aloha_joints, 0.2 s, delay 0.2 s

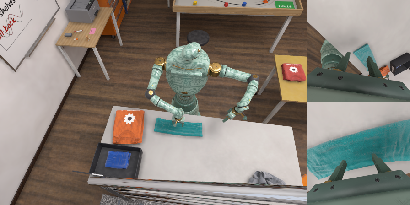R joints 89 11 -105 85 -124 86 51, 472 -14 78, 4 -1 -100, 2 -100 1, 76. L joints 86 84 -78 107 134 -90 100, 432 380 239, 15 -39 -91, 76 -55 36, 50. Torso joints 342. Base. Camera 1271 83 1766, -50 -19 -85, -21 97 -9
[1.507, 1.461, -1.356, 1.871, 2.336, -1.565, 1.738, 0.46, 1.559, 0.189, -1.838, 1.490, -2.163, 1.507, 0.888, 0.69, 0.342, 0.000, 0.000, 0.000]

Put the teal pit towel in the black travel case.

[1.507, 1.461, -1.356, 1.871, 2.336, -1.566, 1.738, 0.46, 1.487, 0.165, -1.862, 1.438, -2.198, 1.450, 0.899, 0.69, 0.342, 0.000, 0.000, 0.000]
